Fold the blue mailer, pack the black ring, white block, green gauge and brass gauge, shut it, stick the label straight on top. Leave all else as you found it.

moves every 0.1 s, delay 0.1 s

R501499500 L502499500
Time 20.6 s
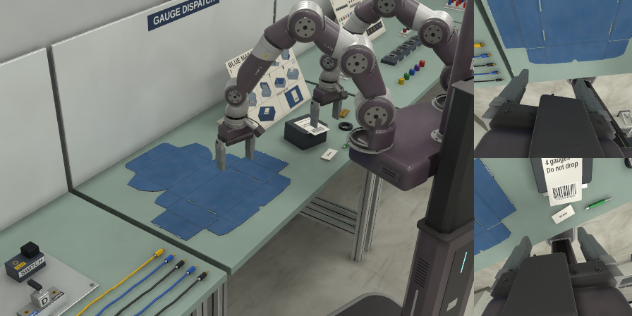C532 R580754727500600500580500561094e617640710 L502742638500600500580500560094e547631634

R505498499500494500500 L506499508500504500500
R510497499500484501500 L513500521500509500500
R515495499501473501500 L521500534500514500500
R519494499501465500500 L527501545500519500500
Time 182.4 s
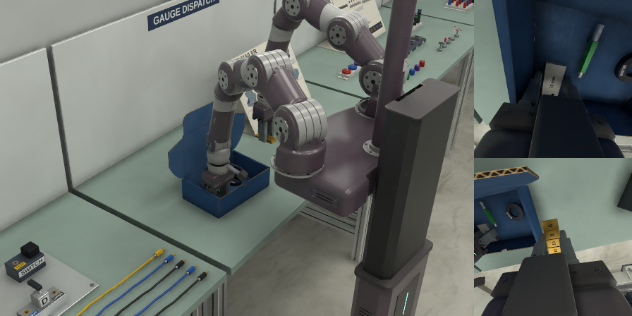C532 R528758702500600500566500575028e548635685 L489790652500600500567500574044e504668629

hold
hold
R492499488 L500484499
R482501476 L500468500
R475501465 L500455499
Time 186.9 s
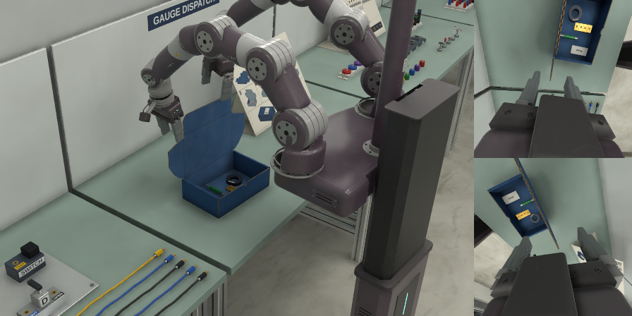C532 R483710695487598511436483575094e547619664 L455729654515597520574503433050e491633608

R489496513503492501500
R497498504502498501500
hold
hold
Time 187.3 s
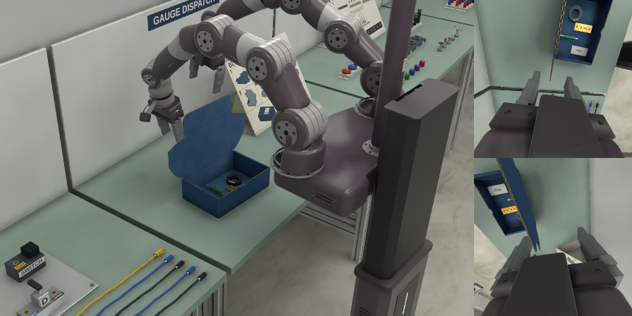C532 R477709702485598513426480564094e543624667 L455729654514597520575503433050e491632608

R501508501499499499500
R501517501498499498500
R501517500
R501511500499500500500
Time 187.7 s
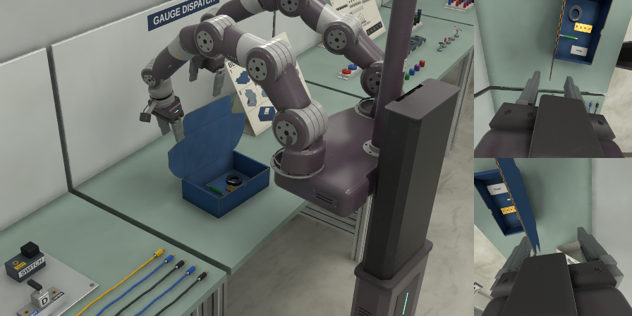C532 R477713702487598512425482564094e542627668 L455729654514597520575503434050e491633608

R502506499
hold
hold
hold
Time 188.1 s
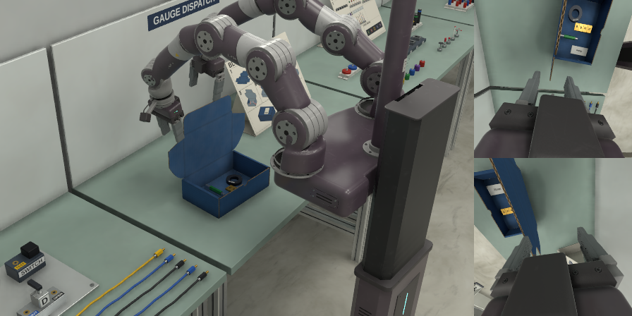C532 R477716702487599511425483564094e541629669 L455729654514597520575503434050e491632608

R502501499
R505502497
R512502491502500501500
R519502485502500502500
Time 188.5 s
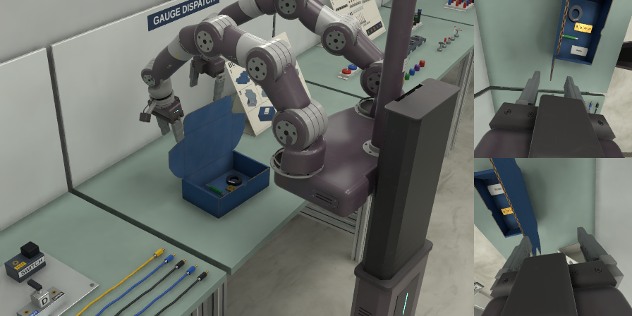C532 R478716702487599511425483564094e542626668 L455729654515597520575503434050e491633608

R523504482502500502500
R523506482
R519508485
R514509490
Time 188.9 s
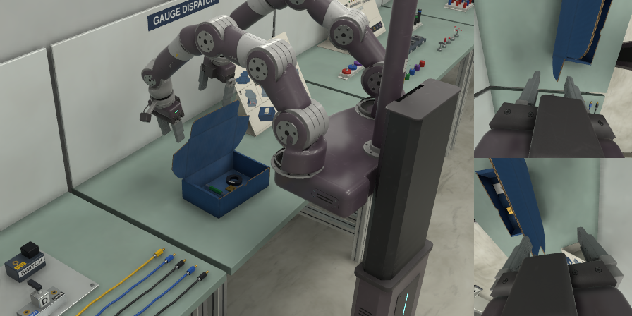C532 R486716695485598513426480564094e546620664 L455729654515597520575503434050e491633608

R510509493
R509509495501499501500
R508513495
R508517496
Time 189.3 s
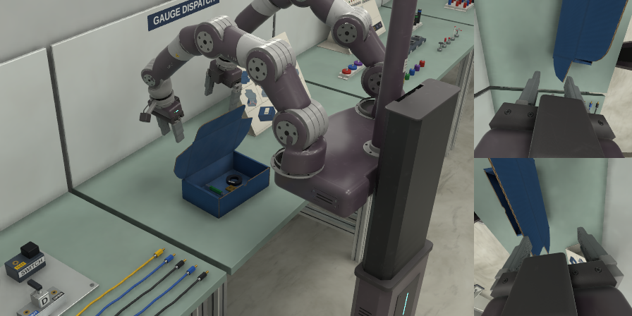C532 R490718691485598513425480564094e548617662 L455729654515597520575503434050e491633608

R504519499
R502521502501500501500
R500522503499500499500
R500523502498499497500
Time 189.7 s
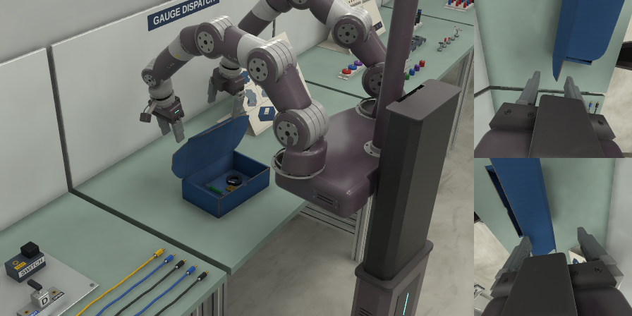C532 R492725689486598512425481564094e547620663 L455729654515597520575503434050e491633608

R498524504497499496500
R496524506495500495500
R493522509495500494500
R490519510496499495500
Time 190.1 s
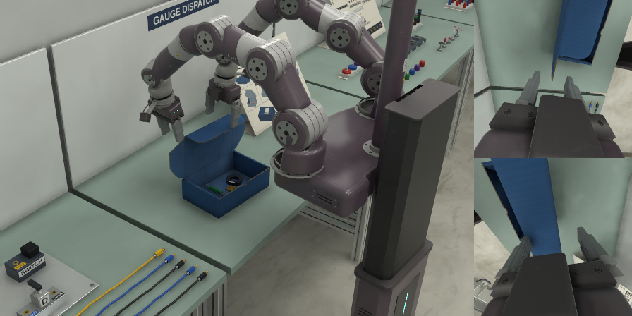C532 R491735690494600505424492565094e541629667 L455729654514597520575503434050e491633608

R494512507497499497500
R499504503499500500460
R501500500501500501460
R502500500501500501460
